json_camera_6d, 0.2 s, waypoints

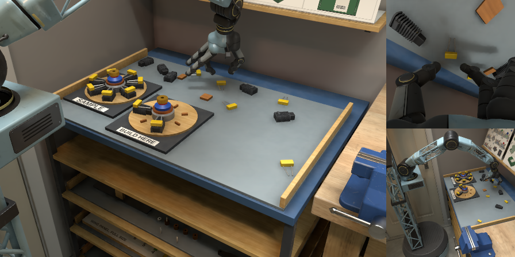R 107 -221 1538, 0 66 75, -100 3 -3, 45, tips 0 -35 176, 30 125 157, 0 33 178, -30 123 159. Camera 718, 0 -84 -54
{"arm": {"position": [0.107, -0.221, 1.538], "rotation": [0.038, 0.749, -0.662, -0.999, 0.025, -0.028], "gripper": 0.045, "thumb": [0.000, -0.035, 0.176], "index": [0.030, 0.125, 0.157], "middle": [0.000, 0.033, 0.178], "ring": [-0.030, 0.123, 0.159]}}

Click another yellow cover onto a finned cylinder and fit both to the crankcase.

{"arm": {"position": [0.107, -0.200, 1.552], "rotation": [0.032, 0.751, -0.660, -0.999, 0.022, -0.023], "gripper": 0.046, "thumb": [0.000, -0.036, 0.175], "index": [0.030, 0.125, 0.157], "middle": [0.000, 0.033, 0.178], "ring": [-0.030, 0.125, 0.156]}}
